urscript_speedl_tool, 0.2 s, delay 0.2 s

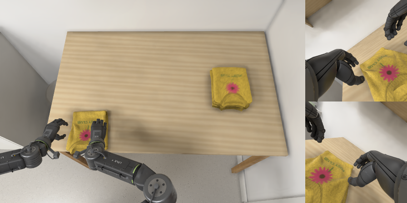R -291 1049 330, -17 93 34, 1 -34 94, 36, tips 13 16 104, 17 65 105, 4 66 105, -10 67 102, -23 68 92. L -438 1050 333, 21 93 31, -10 34 -94, 37, tips 13 -16 104, 18 -64 105, 3 -66 105, -11 -66 102, -23 -68 92. Base. Camera 1952, -3 91 41, 100 4 0

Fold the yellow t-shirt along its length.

speedl(in_tool([0.003, -0.101, -0.017, -0.17, 0.00, -0.03]), a=5) # right
rq_move(129) # right
set_thumb([0.000, 0.000, 0.000]) # right
set_index([0.000, 0.000, 0.000]) # right
set_middle([0.000, 0.000, 0.000]) # right
set_ring([0.000, 0.000, 0.000]) # right
set_little([0.000, 0.000, 0.000]) # right
speedl(in_tool([0.008, 0.096, -0.012, 0.14, -0.02, 0.03]), a=5) # left
rq_move(129) # left
set_thumb([0.000, 0.000, 0.000]) # left
set_index([0.000, 0.000, 0.000]) # left
set_middle([0.000, 0.000, 0.000]) # left
set_ring([0.000, 0.000, 0.000]) # left
set_little([0.000, 0.000, 0.000]) # left
set_base([0.000, 0.000, 0.00])
